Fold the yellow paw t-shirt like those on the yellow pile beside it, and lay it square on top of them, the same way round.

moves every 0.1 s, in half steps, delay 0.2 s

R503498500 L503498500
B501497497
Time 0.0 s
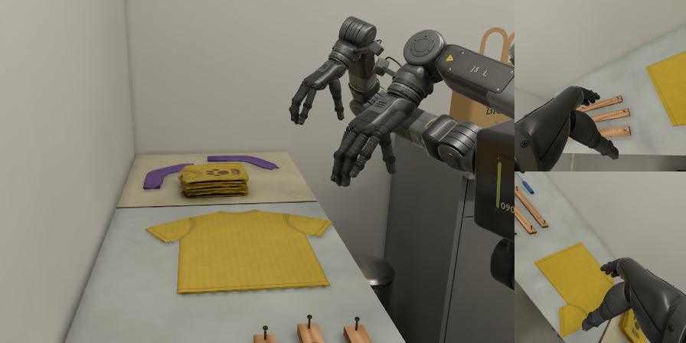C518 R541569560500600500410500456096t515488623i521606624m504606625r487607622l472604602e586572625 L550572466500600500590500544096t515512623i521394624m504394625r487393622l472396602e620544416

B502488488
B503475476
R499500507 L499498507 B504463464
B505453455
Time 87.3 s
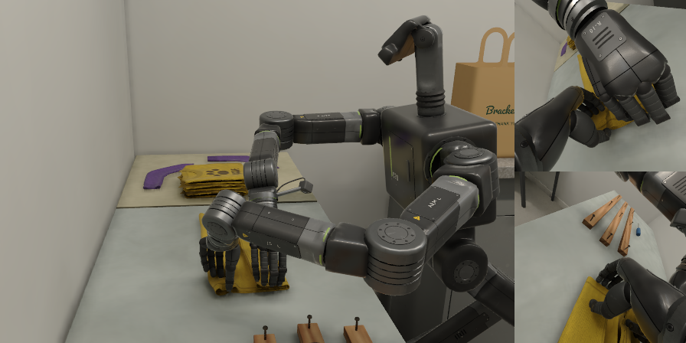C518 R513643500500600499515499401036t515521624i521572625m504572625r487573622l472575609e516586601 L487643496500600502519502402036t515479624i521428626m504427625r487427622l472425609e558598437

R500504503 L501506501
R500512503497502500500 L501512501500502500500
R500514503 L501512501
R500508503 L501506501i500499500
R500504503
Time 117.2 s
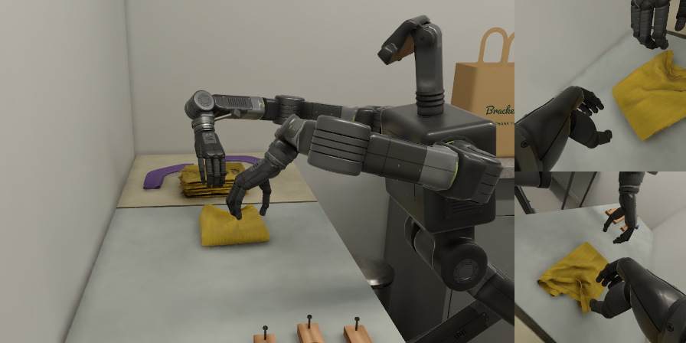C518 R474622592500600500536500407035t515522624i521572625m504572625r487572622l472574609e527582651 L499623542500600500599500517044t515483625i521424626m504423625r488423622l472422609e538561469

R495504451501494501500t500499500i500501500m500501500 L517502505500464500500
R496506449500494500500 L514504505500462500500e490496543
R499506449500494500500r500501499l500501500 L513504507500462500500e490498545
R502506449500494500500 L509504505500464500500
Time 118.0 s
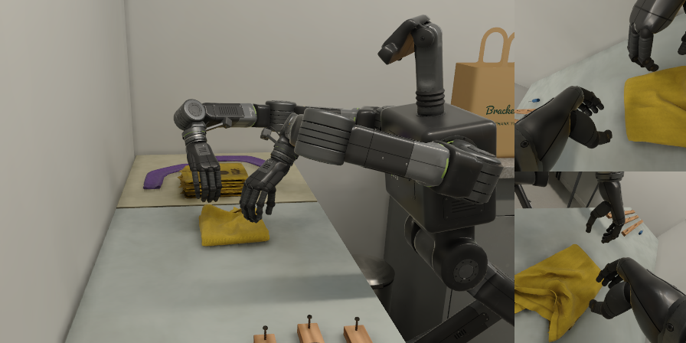C518 R471624573500600500544500410037t515521624i521573625m504573625r487574621l472576609e520584635 L504625545500600500577500564044t515483625i521424626m504423625r488423622l472422609e534561484

R509512453506494494500e488498449 L502510510504476507500e501486531
R510514452506492494500e489496445 L499512513504476507500e498492534
R510514452504492496500 L497514514504478507500
R513518452504494496500 L496516516504478507500e491528527
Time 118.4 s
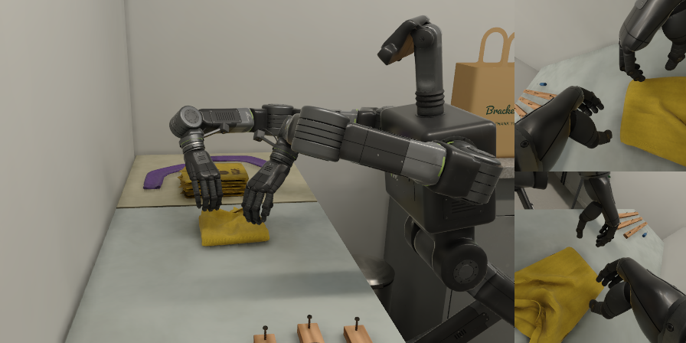C518 R473627564504600503548500412037t515521624i521573625m504573625r487574621l472576609e518585626 L504627547495600502564502577044t515483625i521424626m504423625r488423622l472422609e533561490

R513520452506494497500 L495518517504476507500e486550526
R513520452507494496500 L493520519504476507500e486560523
R516518454504494496500 L493520516504478507500e489556523
R512510470503496497500 L496512510503486506500e493538516
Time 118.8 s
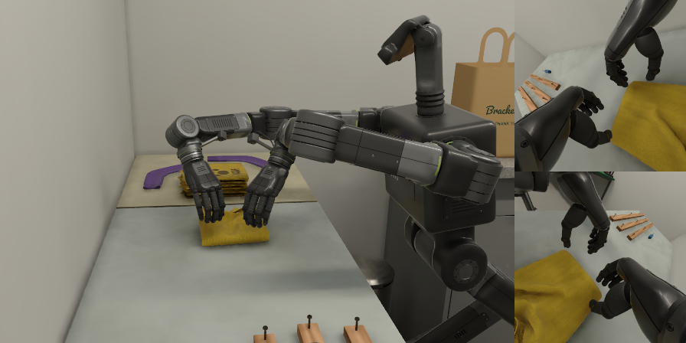C518 R474631554507600506552502415037t515521624i521573625m504573625r487574621l472576609e516585616 L503631551490599504551502586044t515483625i521424626m504423625r488423622l472422609e532566496

R507502487 Le497516506
hold
L501496499
R503498500
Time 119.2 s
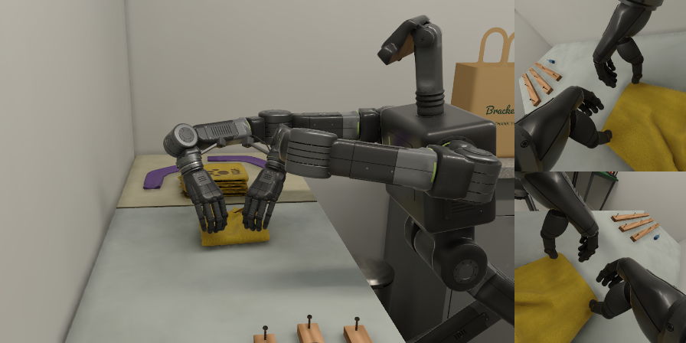C518 R476634548509599509555503416037t515521624i521573625m504573625r487574621l472576609e516586609 L501634553487599504541502591044t515483625i521424626m504423625r488423622l472422609e530573499

hold
hold
R501500501
hold
hold
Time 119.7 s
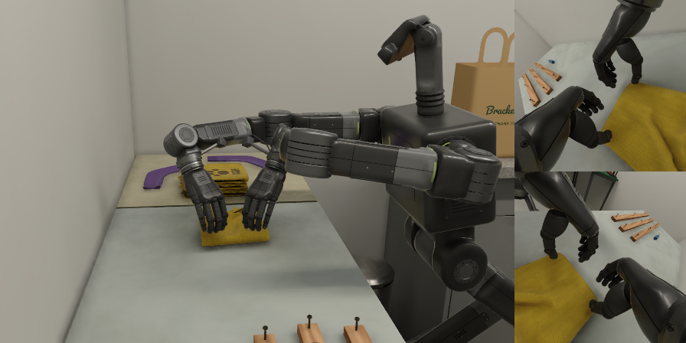C518 R476634548509599509555503416037t515521624i521573625m504573625r487574621l472576609e516586609 L501634553487599504542502591044t515483625i521424626m504423625r488423622l472422609e530573499

hold
R504502498 L501502499
R504508498 L501508499
R504514498 L501516499
R504516498 L500518500e497526500
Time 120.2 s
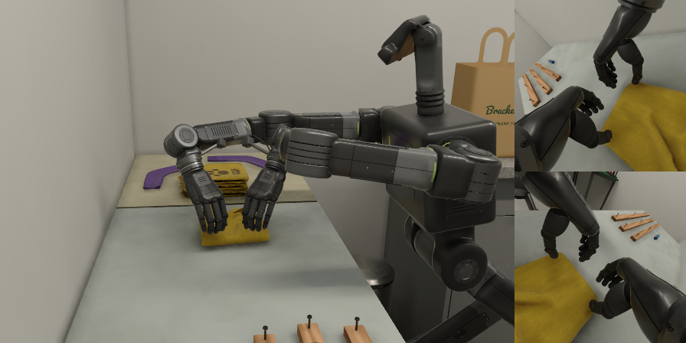C518 R476634548509599509555503416037t515521624i521573625m504573625r487574621l472576609e516586609 L501634553487599504542502591044t515483625i521424626m504423625r488423622l472422609e530573499

R504520498503500500500 L500520500e497534497
R504520498 L500520500503500500500e497534494
R504520498 L500520497
R504518498 L500520497
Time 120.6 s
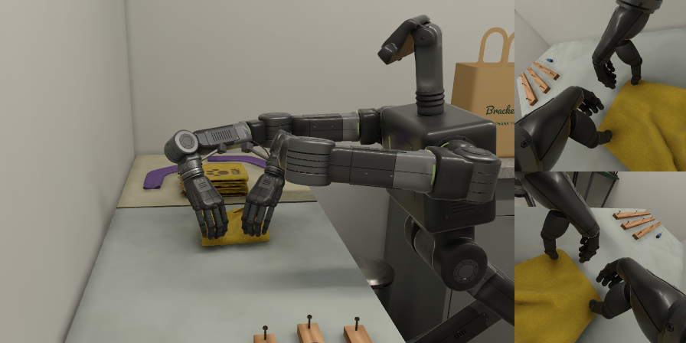C518 R476638548509599510555503416037t515521624i521573625m504573625r487574621l472576609e516588609 L501638553487599505542501591044t515483625i521424626m504423625r488423622l472422609e530577499

R504516498 L501516499
R504512498501502501500 L501512499e500522497
L501506499
R503500500
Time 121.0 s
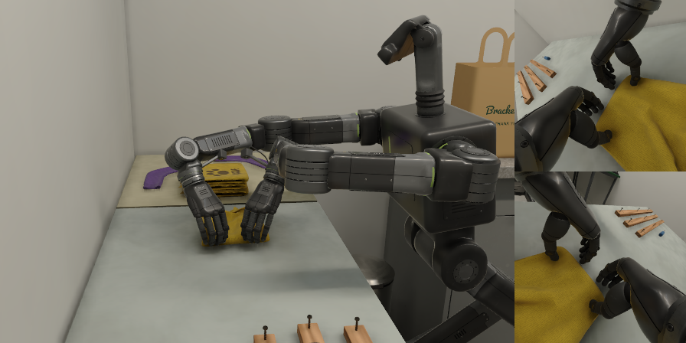C518 R477642548509599510555503416037t515521624i521573625m504573625r487574621l472576609e516590609 L500642553487599505542501591044t515483625i521424626m504423625r488423622l472422609e529581498

hold
L503498500
hold
Lt500500499
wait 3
R503500500 L501502499
R503508500500498500500 L501510499501500501500
R503514500 L501514499t500499501
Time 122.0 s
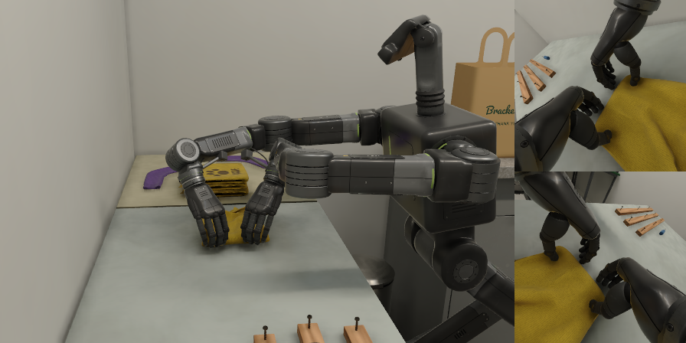C518 R477643548509599511554504416038t515521624i521573625m504573625r487574621l472576609e516591609 L500643553487599506542500591044t515483624i521424626m504423625r488423622l472422609e529584498

Rt500499500 L501510499
R501504499 L501504499
L501502499
hold
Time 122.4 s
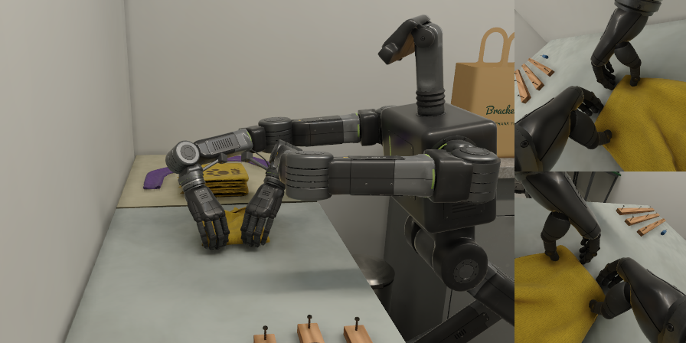C518 R477645548508599511555504416038t515520624i521573625m504573625r487574621l472576609e516592608 L500645553486599506542500591044t515483624i521424626m504423625r488423622l472422609e529585498

hold
Rt499500500
Lt500501500
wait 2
Rt499501500
Rt499500500r500497500l500498500 Lt500498500i500502500m500503500r500503500l500502500
R501502501t500507499i500497499m500498499r500494500l500494500 L501502501t500493499i500505499m500502499r500506500l500506500
R502500504t500503500i500497500m500497500r500498500l501497500 L503502503t501483497i500509498m501504499r500506500
R500500506t500505500i500498500m500499500r500497500l501496500 L503502503t502475494i500513497m501506499r500505500l500505500
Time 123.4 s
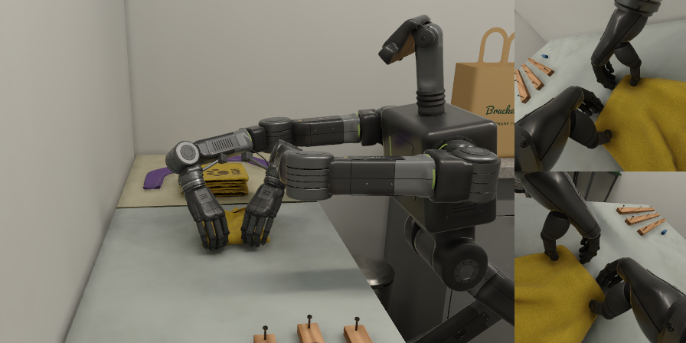C518 R477645548508599511555505416038t515520624i521573625m504573625r487573621l472575609e516592608 L500644553486599507542500591043t515482624i521425626m504424625r488424622l472422609e529585497

R500502503t501513497i500494499m501497499r500497500 L504500501t502478494i500511498m500506499r500503500
R500502503t502522494i499489497m501494498r500496500l500496500 L504500501t501486496i500508499m500506499r500504500l500504500
R500502503t501521493i499489497m500493498r500497500 L504500504i500506499m500505499r500505500l500505500
R500500503i500491498m500494499r500497500l500497500 L504500504t500499501i500505500m500504500r500505500l500505500
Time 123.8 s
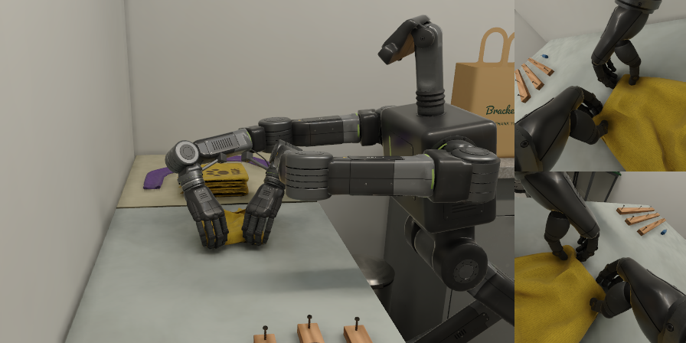C518 R476645549508599511555504416029t516526624i521569625m504571625r487569621l473570609e516592608 L501645554486599506542500591013t517461620i521437623m504430624r488430622l472428609e529585498

R500498503t500508498i500493499m500496500r500497500l500497500 L504500504t499501502i500504500r500505500l500505500
R500500503m500496500r500496500l500497500 L504500504t499503502i500503500m500501501
R500502506t500506499i500493499m500496500l500496500 L504502504t499503502m500502501r500504500l501504500
Rm500496500r500496500l500496500 L504502504t499505502i500502500m500501501
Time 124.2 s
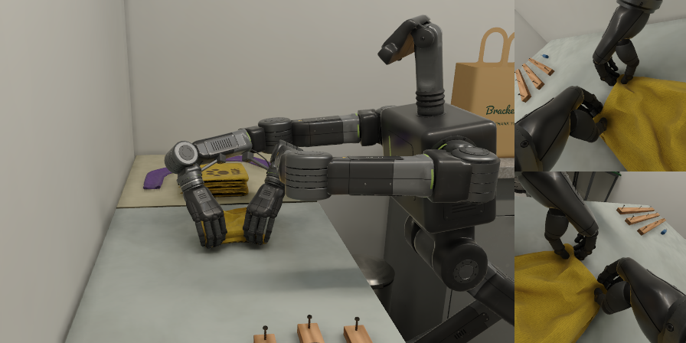C518 R476645549509599511555504417004t517543619i521561623m504563623r487564621l473566609e516592608 L501645555486599506542500591008t517459620i521438624m504435624r488436622l472434610e529585499

R499500504t500506498i500492498m500496499l500496500 L504502504t499502501i500504499m500502500r500503500
R499500504t500505499m500496499r500496500l500497500 L503502506t499502501l500502500
R499502504i499492498m500496499l500498500 L503502506t499499500i499505499m500502499r500502500
R499502504 L506502506t500494498i499508498m500503499
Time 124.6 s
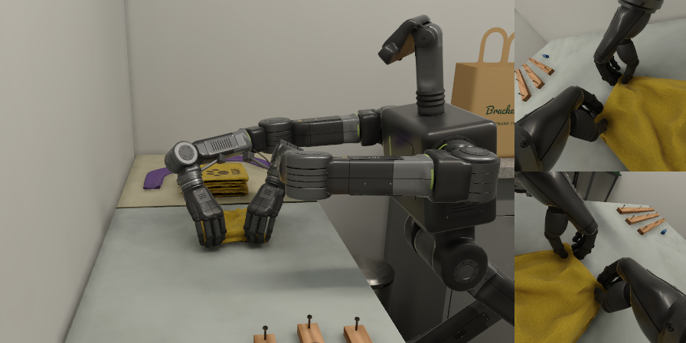C518 R476645550509599510555504416002t517544620i521561624m504561624r487560621l472562609e516592609 L501645555486599506542500591009t517461622i521437625m504436625r487440622l473438610e529585500

R499502504t500509497i499489497m500495499r500499500l500498500 L506502506t500489496i499511497m500505499
R499502504t500510496r500499500 L506502506t501487495i500512496m500505499r500502500l500501500
R499502504t500511496i500488496m500494498r500498500 L506502506i500513496m500505498
R499502504i499487496l500499500 L506502506t500487495m500505498l500502500
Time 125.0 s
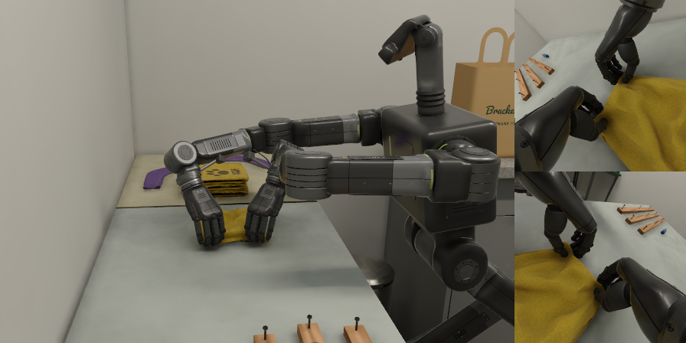C518 R475645551509599510555504416001t517544620i521561625m504560624r487557621l472559609e517592609 L502645556486599506541500591005t517458621i521438625m504438624r487441622l473440610e530586501

R499502504t500511495l500499500 L506502506t500487495i499514496r500502499
Rt500512495i499486495m501494498r500499500l500498500 Lm500506498
Rr500499500 L504504504l500501500
Rm501494498 Lt500487494i498515495r500502500
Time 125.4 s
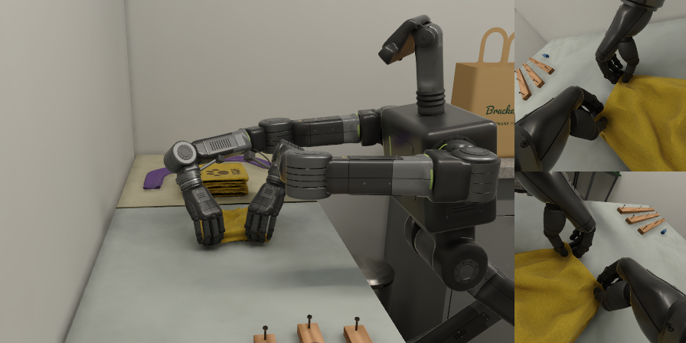C518 R475645551509599510555504417000t517545621i521561625m504559625r487556621l472558609e517592609 L502645557486599506541501591004t517457621i522438626m504439624r487442622l472441610e530586502

Rm500493498r500499500 Li498516495m501506498l500501500
Ri499485495 L504502501501500499500
Rt500513494r500499500l500499500
Lm500507498r500502500l500501500
Rm501493497r500499500 Lt500486494
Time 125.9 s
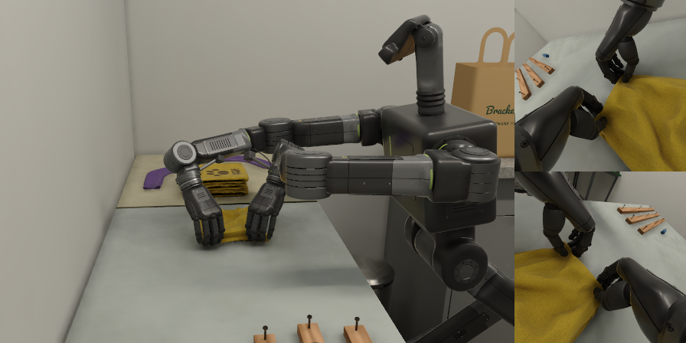C518 R475645552509599510555504416000t518545621i521561626m504558625r487554621l472556609e517592609 L502645557486599506541500591003t517457621i521438626m504439625r487444622l472443610e530586502

hold
Li500517494l500501500
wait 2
Rt500514494 Lt500485494
hold
R501496501 L503498503m501507497
R503486503500500500500i499485495 L501490501499500499500r501502499
R502476504497500500500 L500480503497500497500
R503466503r500499500l500499500 L500470503
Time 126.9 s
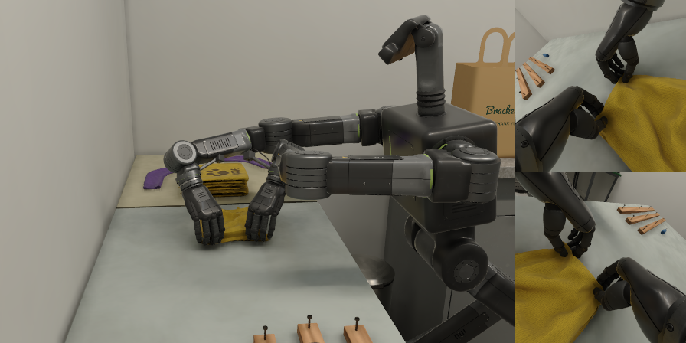C518 R475645552509599510555504416000t518545621i521561626m504558625r487553621l472555609e516592609 L502645557486599506541500591003t518457622i523438626m504440625r487445622l472444610e530586502

R503460503496500502500i499485494m500493497 L502462504496500499500r500501500
R503456503494500500500 L504456504
R502454504 L504454504496500499500e502468513
R502454504496500499500 L502454504496500499500e503458511
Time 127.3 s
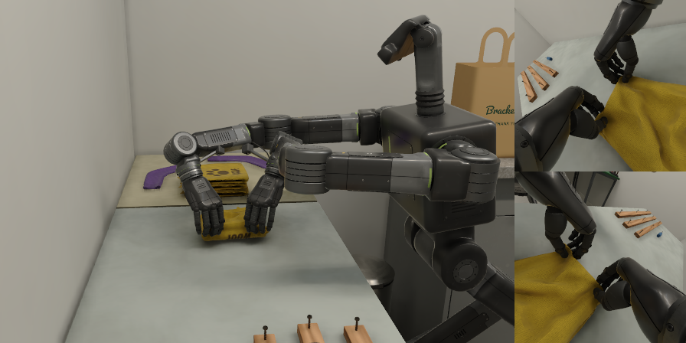C518 R475639553509599508555502416000t518544621i521560626m504557625r487552621l472554609e516590611 L501639558487599503541502591003t518457622i522439626m505440625r488446622l472444610e530583503

R502452504496500499500 L500454503e505454515
R502454504496502499500 L502456504497502500500e506456511
R500456503 L502456504497502500500e507458510
R502462504497502500500 L502460504496502499500e507464513
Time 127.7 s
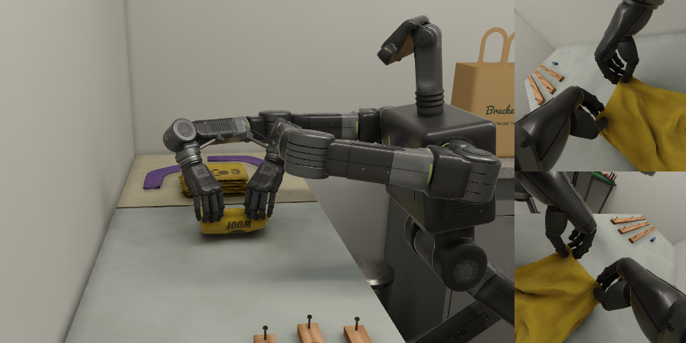C518 R475630554510599505555499416000t518544621i522560626m504557625r487552621l472554609e516587613 L501630559488599501541504591003t518457622i523439626m505440625r488446622l472444610e530576505

R500464503 L501464501e506472511
R502468504497500500500 L501470501497502500500e506476506
R501478501499500499500 L503480500e504482504
L503488500e503490503
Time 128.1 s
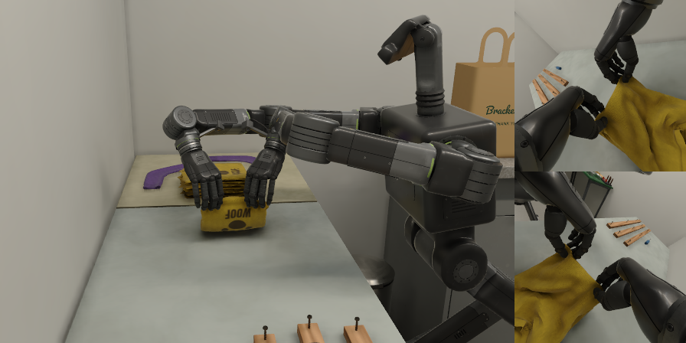C518 R475623555510599503554497416000t518544621i522560626m504557625r487552621l472554609e516583615 L501623560489599499542506591003t518457622i523439626m505440625r488446622l472444610e532568508

hold
hold
hold
hold
hold
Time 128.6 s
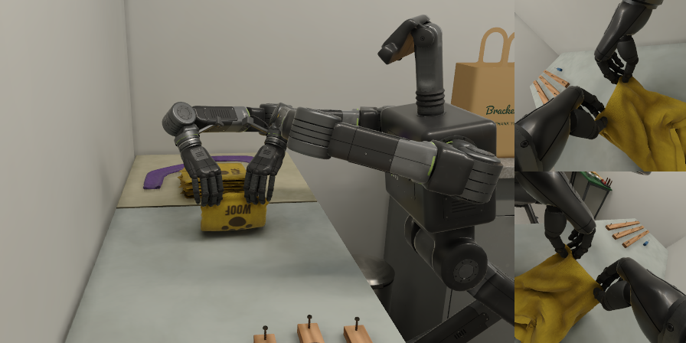C518 R475621555510599502554496416000t518544621i522560626m504557625r487552621l472554609e516582615 L501621560488599498543507590003t518457622i523439626m505440625r488446622l472444610e532565508

hold
R504484498 L500484497
R506470500 L497470497
R504458501499502501500 L497458497499502501500e509468503
R504456504500504500500 L500456500e510466507
R502452507500504500500 L501452501499504501500e511464503
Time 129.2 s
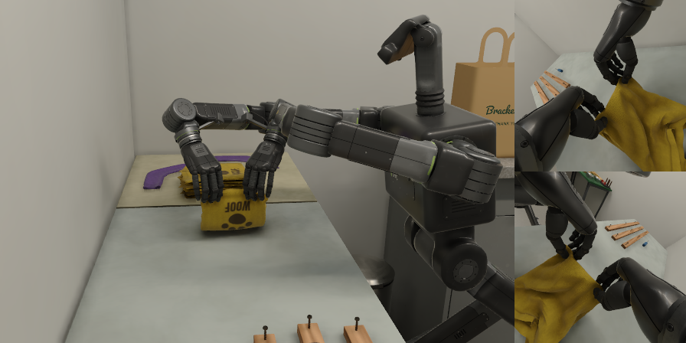C518 R475617555510599502554496416000t518544621i522560626m504557625r487552621l472554609e516581615 L501618560488599498543507590003t518457622i522439626m505440625r488446622l472444610e533564508

R500448508500506500500e500484497 L501448501500506500500e511468500
R499446507500508500500e504472501 L500444500500508500500e510464498
R500442508497510500500e503466508 L500440500497510500500e517462500
R499434513494514500500 L500436500494514500500e518458498
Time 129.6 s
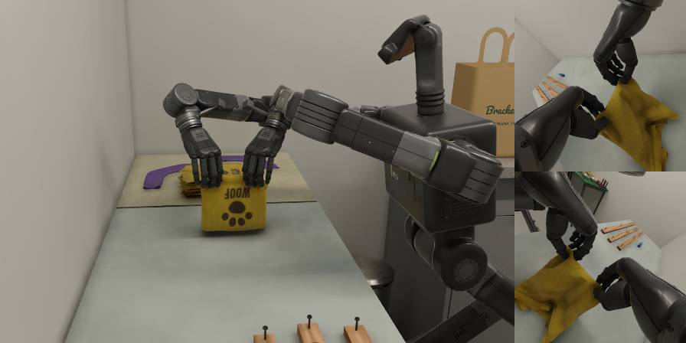C518 R475608557510599501550496414000t518544621i522560626m504557625r487552621l472554609e517577616 L500608560488599498546508589003t518457622i522439626m505440625r488446622l472444610e535557508

R499436516493518499500 L501436499493518499500m500507497e518460498
R499438516492520500500t500515494 L500438497492520500500e523454497
R498446517492522500500 L498446496492522500500e527450495
R498450520492524500500i499485495 L496450496492524500500e525456491
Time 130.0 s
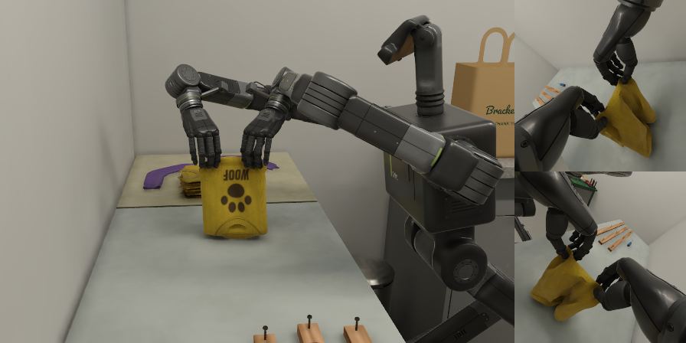C518 R474596559511599496541492409000t518544621i522560626m504556625r487552621l472554609e518571619 L500596561488599495555511583003t518457622i522439626m505440625r488446622l472444610e538549508

R496452521492526500500t500515493r500499500 L494452497493526502500
R498456523492528500500i498484494l501499500 L494456497493528502500
R499460524493530502500i498484494m500493497 L494460494492530503500
R502466524492530503500 L496466496492530503500
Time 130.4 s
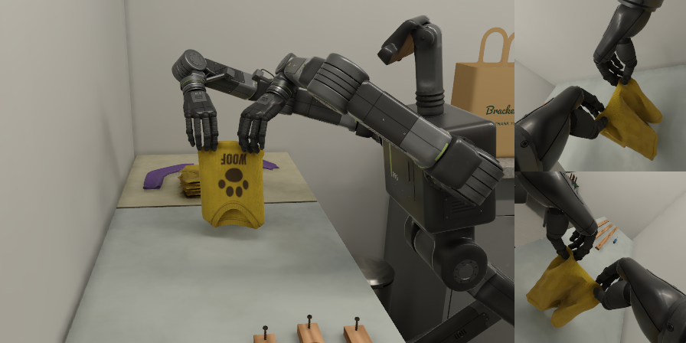C518 R473587563509599490528488405000t518545622i522560626m504556625r487552621l472554609e520568627 L499587560487599492566515574002t518457622i522439626m504440625r488446622l472444610e543540507

R505472524492530503500 L497472497492530503500
R508476524492530503500t501516493 L499476499493530502500l500501500
R508478524492530503500 L497478497492530503500
R508482524492528503500 L497482497493528504500
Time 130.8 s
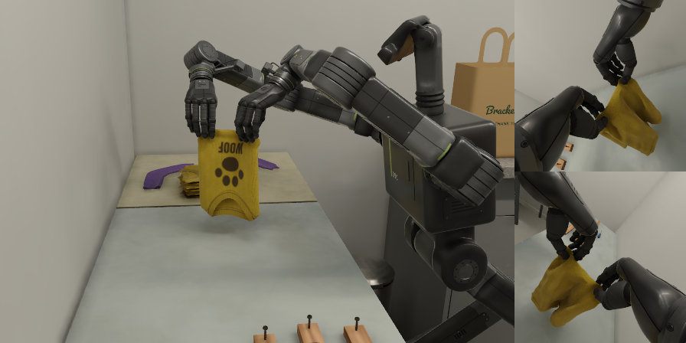C518 R473580568504598482505481402000t517544622i521560626m503556625r487551621l473553609e524567639 L497580560483598489581520555002t519457622i522439626m504441625r488446622l472444610e545537503

R508482524493528504500 L496482499493528504500
R509484522493528504500e531498552 L497484500493528504500e505492477
R510486521493528504500 L497486500493528504500e507492476
R510490521492528506500 L497490500494528506500
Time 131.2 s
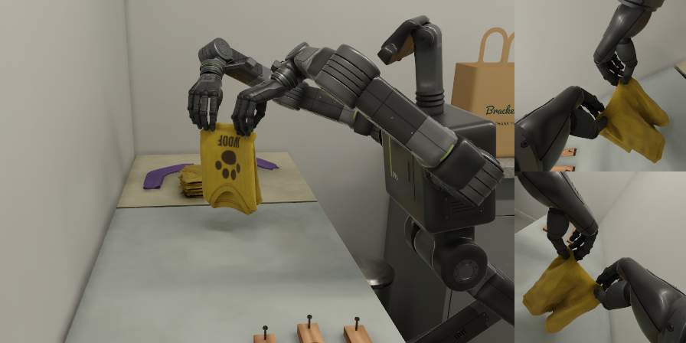C518 R473577573498597476486476404000t516545622i521560626m503556625r487551621l473553609e529568650 L495577560479597487590525537002t519457622i522439626m504441625r488447622l472445610e546536498

R510494521492526506500 L496494502493526507500
R509494520493524507500i499484494 L494494503493524507500
R509494520493522507500 L494494503493524507500
R510494518493522507500 L494494503493522507500e494510483
